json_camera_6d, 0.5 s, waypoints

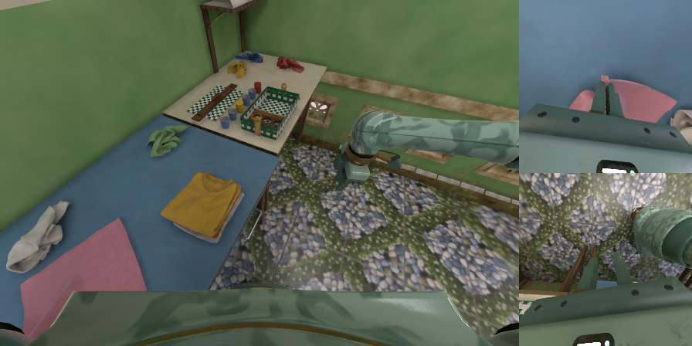R 251 30 546, 0 60 80, -13 80 -59, 28. L -515 387 359, 0 59 81, -85 -43 31, 4. Base. Head 0 54. Camera 1369, 0 -58 -81
{"right": {"position": [0.251, 0.030, 0.546], "rotation": [0.992, 0.104, -0.072, -0.127, 0.796, -0.593], "gripper": 0.028}, "left": {"position": [-0.515, 0.387, 0.359], "rotation": [-0.528, 0.685, -0.502, -0.849, -0.425, 0.313], "gripper": 0.004}, "base": [0.000, 0.000, 0.000], "head": [0.001, 0.949]}

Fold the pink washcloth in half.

{"right": {"position": [0.251, 0.030, 0.546], "rotation": [0.992, 0.104, -0.072, -0.127, 0.795, -0.593], "gripper": 0.028}, "left": {"position": [-0.504, 0.428, 0.338], "rotation": [-0.485, 0.706, -0.517, -0.875, -0.391, 0.287], "gripper": 0.000}, "base": [0.000, 0.000, 0.000], "head": [0.000, 0.949]}
